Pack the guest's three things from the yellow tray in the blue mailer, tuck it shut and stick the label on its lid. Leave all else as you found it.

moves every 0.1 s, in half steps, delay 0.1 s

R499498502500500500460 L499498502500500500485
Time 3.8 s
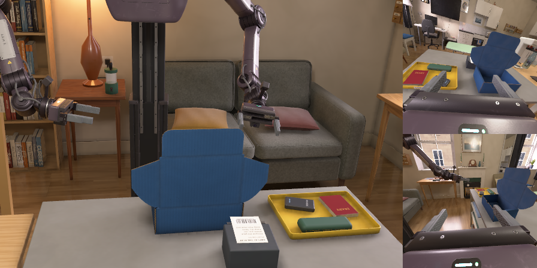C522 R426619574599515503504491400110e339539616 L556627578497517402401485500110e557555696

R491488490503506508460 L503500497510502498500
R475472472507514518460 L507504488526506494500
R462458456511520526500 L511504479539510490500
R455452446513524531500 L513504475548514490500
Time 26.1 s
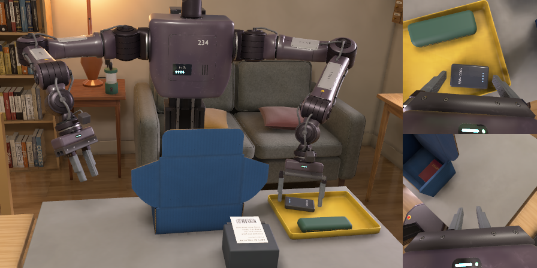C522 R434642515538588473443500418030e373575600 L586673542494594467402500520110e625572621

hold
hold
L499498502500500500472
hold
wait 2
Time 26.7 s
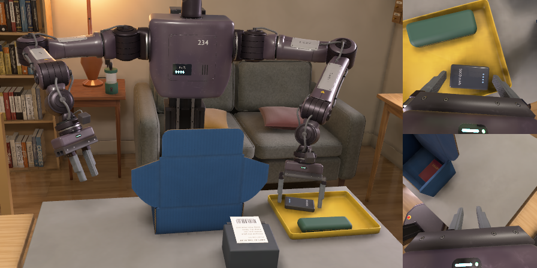C522 R434642515538588473443500418030e373575600 L586673542494594467402500520106e625572621

hold
hold
hold
hold
L501466503500500500490
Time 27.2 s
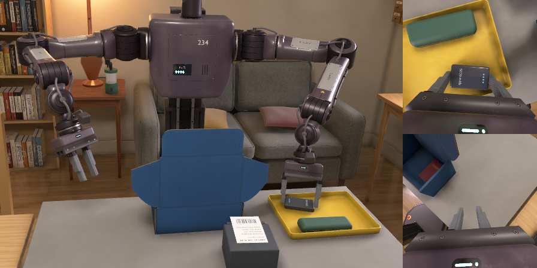C522 R434642515538588473443500418030e373575600 L586673542494594467402500520089e625572621

L495434502500502500500
L469416496500514500500
L439418490500530500500
L408432481500544500500
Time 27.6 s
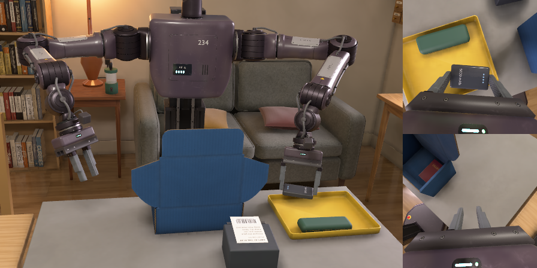C522 R434642515538588473443500418030e373575600 L580657541490594468405500531089e626568622

L390452478500552500500e473470430
L380464476500556500500e463472417
L379470477500558500500e454478413
L379478479499558502500e445476414
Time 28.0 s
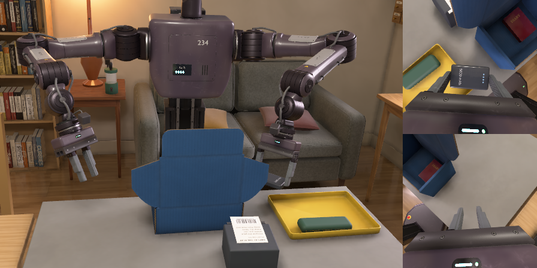C522 R434642515538588473443500418030e373575600 L554649535478594475426500567089e618562606

L379486477499558502500
L381494474499556502500
L383498475499554502500
L396500478500550500500
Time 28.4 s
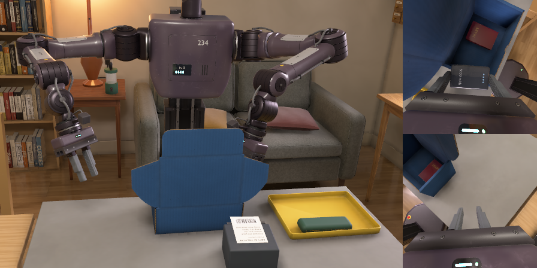C522 R433642515538588473443500418030e373575600 L528648530469594487461500592089e602559587

L414500483497542501500
L444500489497526501500
L474498495499514502500
L494498500
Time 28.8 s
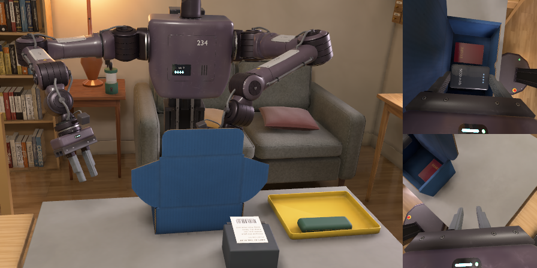C522 R433642515539588473443500418030e373575600 L514648527466594494483500598089e591559579

L501498503
hold
hold
L501498503
hold
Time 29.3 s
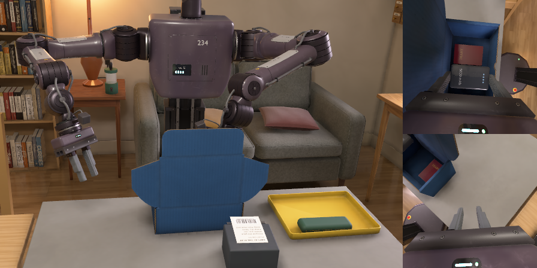C522 R433642515539588473443500418030e373575600 L513648527466594494483500599089e591559579

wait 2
L504498502
hold
L503498503
hold
L501514503
L502540501
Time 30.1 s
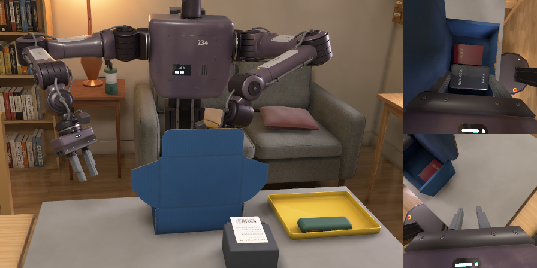C522 R433642515539588473443500418030e373575600 L514649527466594494483500599089e591560579

L504560502
L501568503
L501570503
L501564503
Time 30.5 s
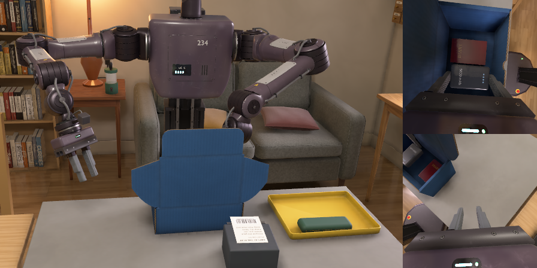C522 R433642515538588473443500418030e373575600 L514664526466594494483500599089e588567577

L503552503
L503538503
L501520503
L501506503
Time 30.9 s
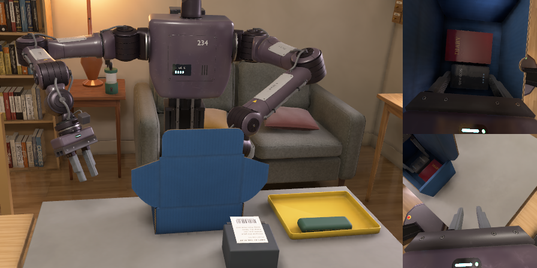C522 R433642515539588473443500418030e373575600 L514674527466594494483500599089e587573576

hold
L501498503
hold
L501498503501500498511
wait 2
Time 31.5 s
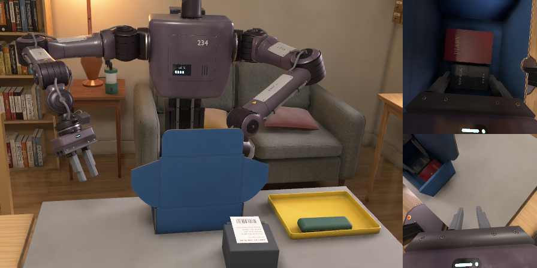C522 R433642515539588473443500418030e373575600 L514674527467594494483500599089e586572575

hold
hold
hold
hold
hold
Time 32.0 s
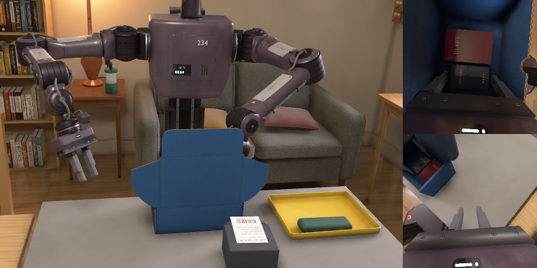C522 R433642515539588473443500418030e373575600 L514674527467594494483500599100e586572575

L501468503e503478499
L501434503
L506404502
L517394507
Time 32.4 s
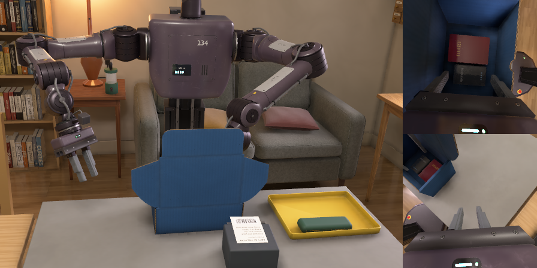C522 R433642515539588473443500418030e373575600 L514661527467594494483500599100e589565577

L558420518
L599462528499502502500
L621488533
L623498532502502501500
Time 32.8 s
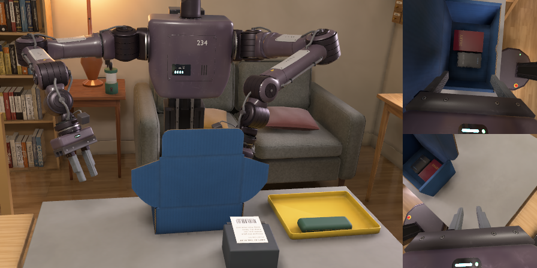C522 R434642515539588473443500418030e373575600 L532650531466594494483501599100e604559589

L623500523e555492560
L624500511500502500500
L623500495
L623500480
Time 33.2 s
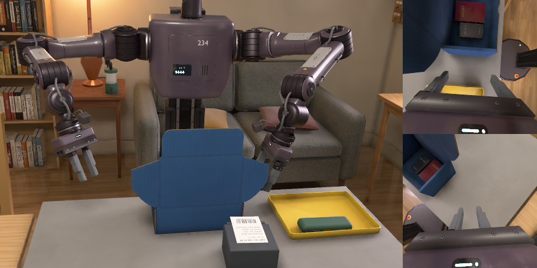C522 R433642515539588473443500418030e373575600 L560650533466594494485500599100e615558602

L619500465500502500500
L614500455
L614500450
L610500451501502498500
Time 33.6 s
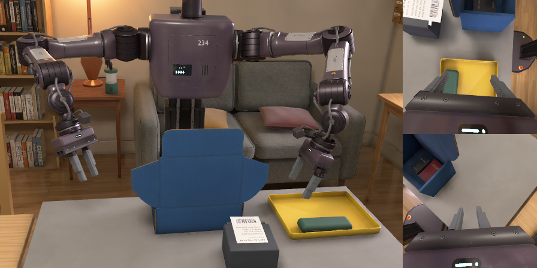C522 R434642515538588473443500418030e373575600 L586650524465594495486500599100e614559600

L597500456
L581498462
L554498475498500499500
L529498488
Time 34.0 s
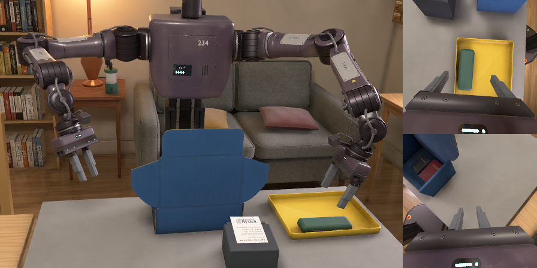C522 R434642515538588473443500418030e373575600 L603650515465594496487500599100e606560591

L512498498
hold
hold
hold
hold
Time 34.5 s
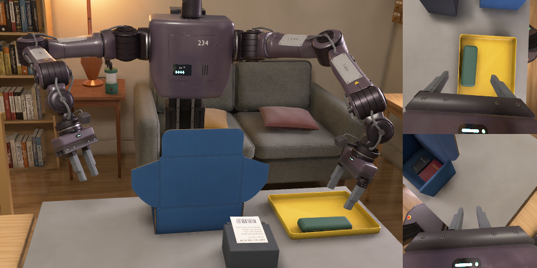C522 R434642515538588473443500418030e373575600 L605650514466594495487500599100e605560590

hold
hold
L498498504
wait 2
L495514502500500500472
L488530502
L487536501
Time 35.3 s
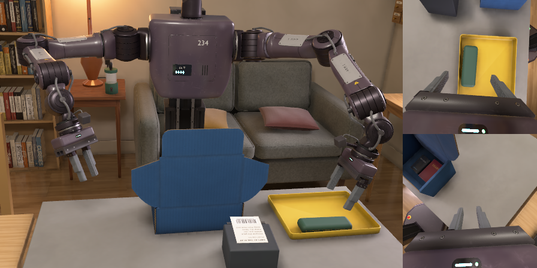C522 R434642515538588473443500418030e373575600 L604653515466594495487500599100e605562589

L485536500
L487534501
L487534501
L487534501
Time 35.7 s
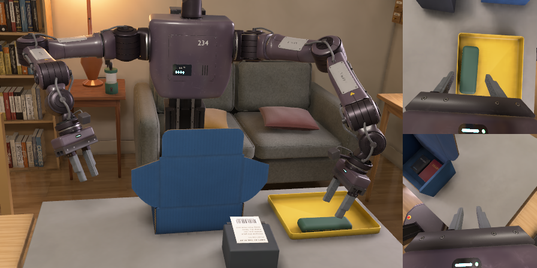C522 R434642515538588473443500418030e373575600 L601661514466594495487500599072e604566588

L487534501
L488532502
L491526501
L495514502
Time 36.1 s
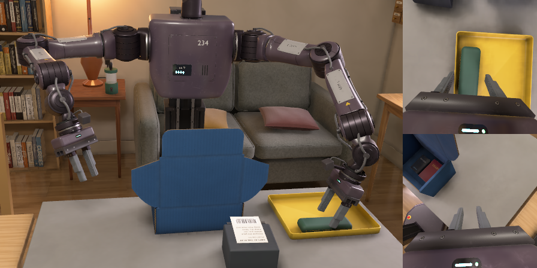C522 R434642515538588473443500418030e373575600 L598668514466594496487500599072e603571587

hold
hold
hold
L499498502500500500471
hold
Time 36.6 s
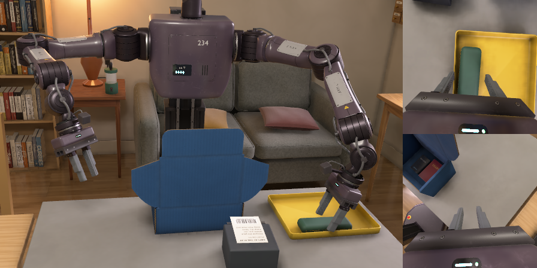C522 R434642515538588473443500418030e373575600 L598669514466594495487500599072e603571587

hold
L500500504
hold
hold
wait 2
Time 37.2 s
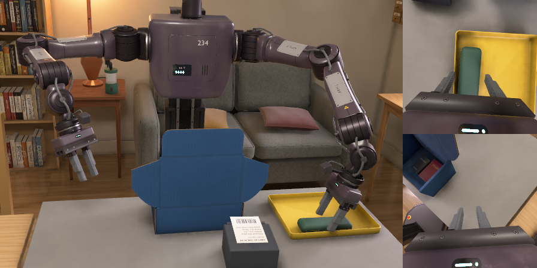C522 R434642515538588473443500418030e373575600 L598670514466594495487500599057e603571587

hold
hold
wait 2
L498466504500500500490
L495434507
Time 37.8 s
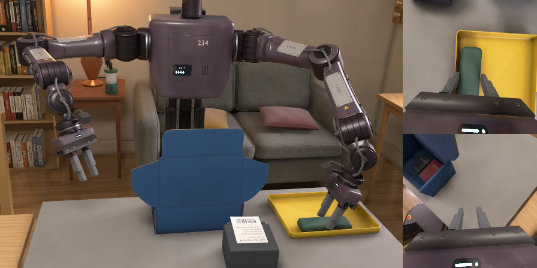C522 R434642515538588473443500418030e373575600 L598667514466594495487500599051e604569587

L475416518
L450418537
L426434553500498500500
L409454562
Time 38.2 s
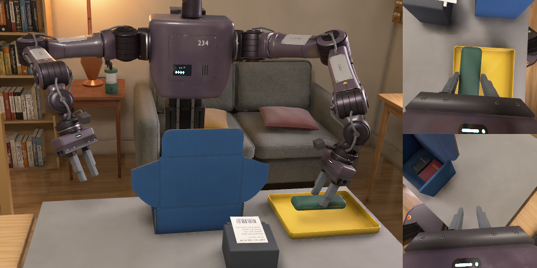C522 R434642515539588473443500418030e373575600 L587651520466594495486501599051e612559597

L399464560e519482532
L392470550502500501500
L385476536
L381482524
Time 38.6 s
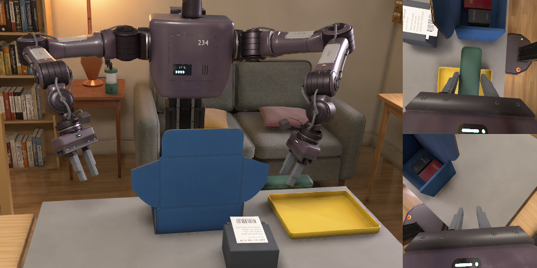C522 R434642515538588473443500418030e373575600 L564644531467594495485500599051e615556602

L380490508500498500500
L378498496
L378500490e444498437
L380500486e434498435
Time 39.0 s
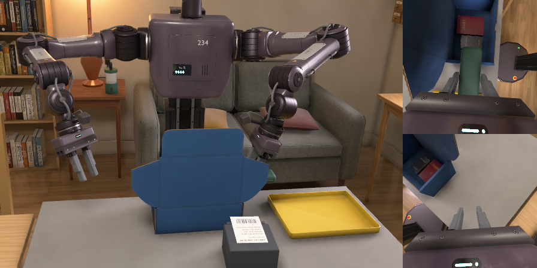C522 R434642515538588473443500418030e373575600 L537644531467594495484500599051e605556591

L381500485499498502500e427504437
L383502485e423508441
L396500489
L416500493
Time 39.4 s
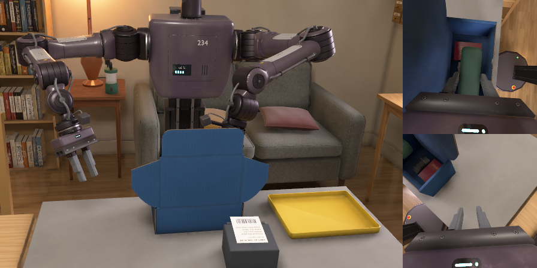C522 R433642515539588473443500418030e373575600 L511644527467594495484500599051e589557579

L446498495
L472498499
L491498501
hold
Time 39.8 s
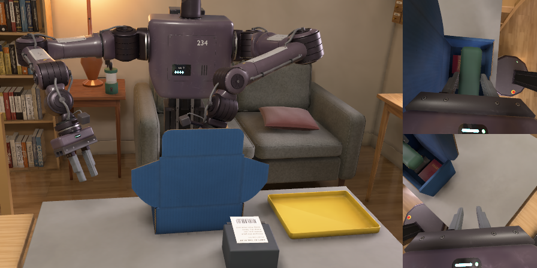C522 R433642515539588473443500418030e373575600 L503644526467594494483500599051e583557576

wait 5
L504498502
hold
hold
L503498503
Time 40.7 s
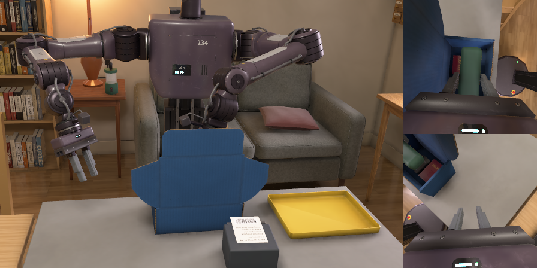C522 R433642515539588473443500418030e373575600 L503644526466594494484500599051e583557576

hold
L503516503500498500500
L501546503
L501572503
L502580501
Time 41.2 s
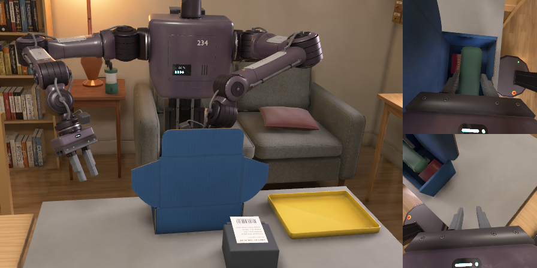C522 R433642515539588473443500418030e373575600 L503654526467594494483500598051e582562574

L501570503
L503550503
L503528503
hold
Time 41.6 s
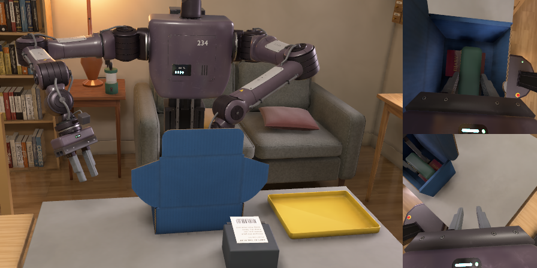C522 R433642515539588473443500418030e373575600 L504666526467594494483500598051e581569573

hold
hold
L501500503500500500511
hold
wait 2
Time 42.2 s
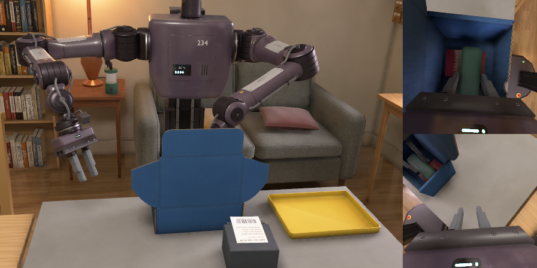C522 R433642515539588473443500418030e373575600 L504666526467594494483500598062e581569573

hold
hold
R515484495501490503500 L501464503
R527468487500480504500e519490454 L504430502
R535458484500474504500 L520402504
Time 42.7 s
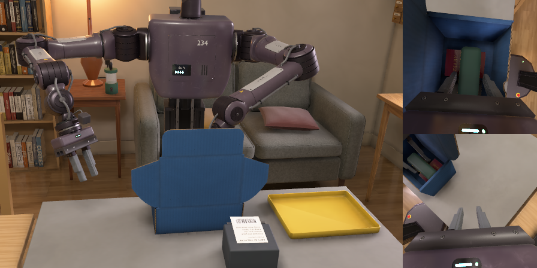C522 R435640513539589475447500415030e375574596 L503661526467594494483500598062e582565574

R537456483502472505500 L537388511
R540454482502470505500 L558384518
R541454480502468505500e546474437 L573390522502500501500e556442547
R541454480502470505500e552460439 L581396523
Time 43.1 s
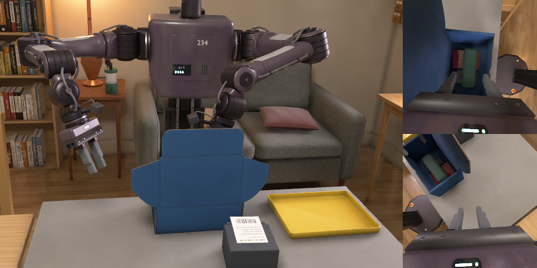C522 R443631509540590485467499406030e383570584 L513637528467594494482500598062e594552582

R539454479501470507500e554448444 L585398520502502501500
R536456481501470507500e561444448 L590406512
R536454481502470505500e568438453 L597418495
R539460479502470505500e575440456 L603450465
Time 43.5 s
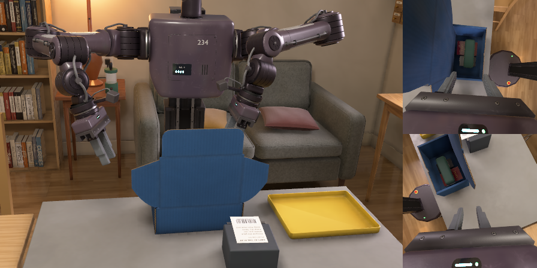C522 R451621504538592496490500400030e395558573 L532616531466594494483500599062e604544595

R540470478500470506500e582444459 L603486441
R539486479500474504500e580456464 L587512432
R534496482500478504500e575468471 L566522437
R522502490501486503500e556482480 L539518458
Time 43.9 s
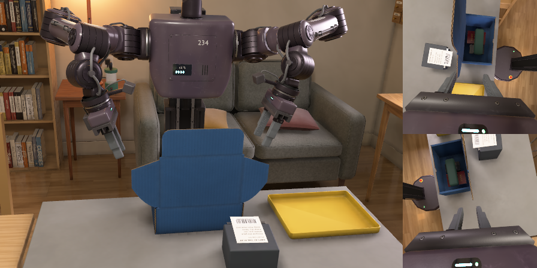C522 R460616499535594505511501401030e410547566 L552614518466594495483499599062e602543593

R512502498500492500500e533492488 L521510481
L508502497
L499498502500500500500
hold
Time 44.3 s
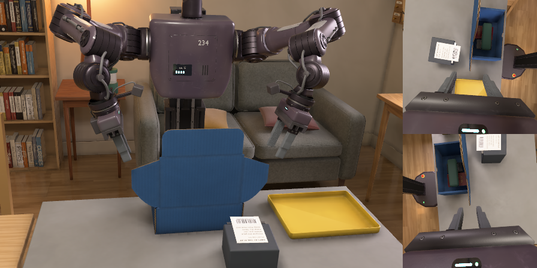C522 R462616498534594507517501401030e413546565 L556616514466594495483499599062e600544591

L499500502
hold
hold
R500498506
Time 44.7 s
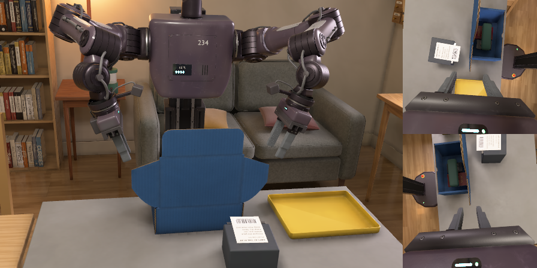C522 R462617497534594507517501401030e413546565 L556616513466594496483498599062e600544591

L498498506
R500498504
hold
L499500502
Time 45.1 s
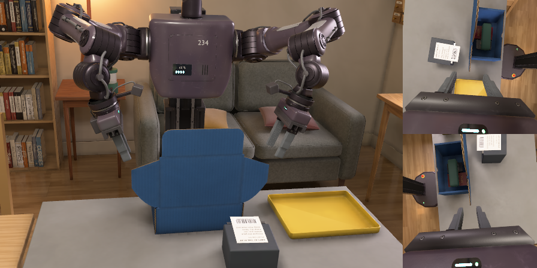C522 R462616498534594507517501401030e413546565 L556616514466594496483499599062e600544591

R500498504
R504510506499500502494 L495512502500500500462
R513532505e509508493 L487534501
R517550505e511514489 L483550499498500499500
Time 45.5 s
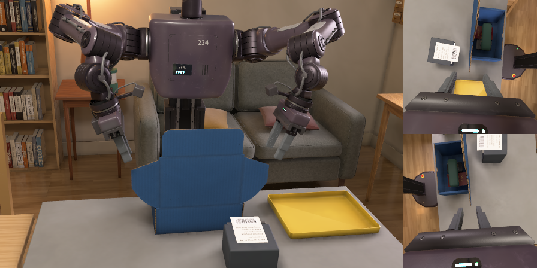C522 R464620498533594507517501401030e413547565 L555620514466594496483498599062e600545590

R519552506 L481554499
R515542506 L485544500
R508522506 L490524502
R502508505 L496506505
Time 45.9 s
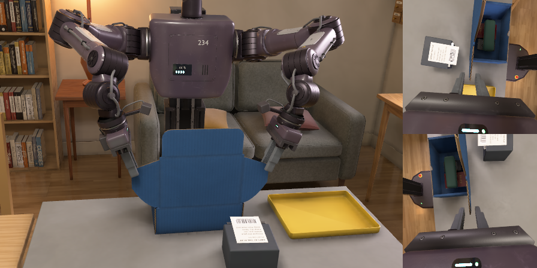C522 R467629499533594507517501401024e413550564 L552629513466594495484499599024e600550588

L498500504
hold
hold
hold
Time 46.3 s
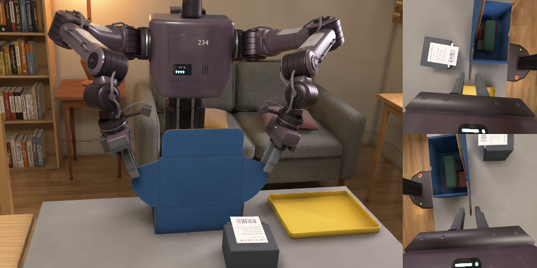C522 R467629499533594506517501401024e413551564 L551629513466594495483499599024e600550588

hold
R501498503500500500476 L500498504500498500476
hold
L501498503500500500500
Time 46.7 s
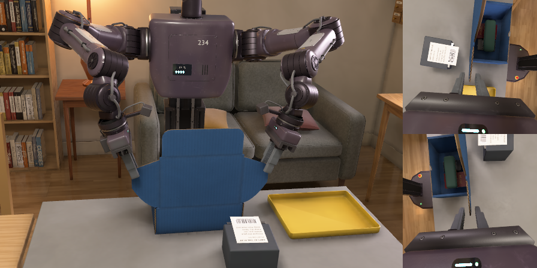C522 R467629499533594507517501401024e413550564 L552629513466594495483499598020e600550588

hold
hold
hold
hold
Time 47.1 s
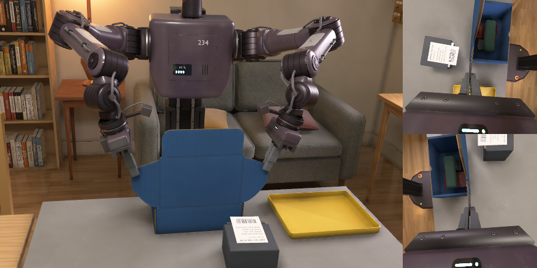C522 R467629499533594507517501401002e413550564 L552629513466594495483499599002e600550588

hold
R500500506500502500500 L498498506500498500500
R499498513500516500500 L496498514500482500500
R500498522500532500500 L494498524501464498500
R500500530500546500500 L490498528503454499500
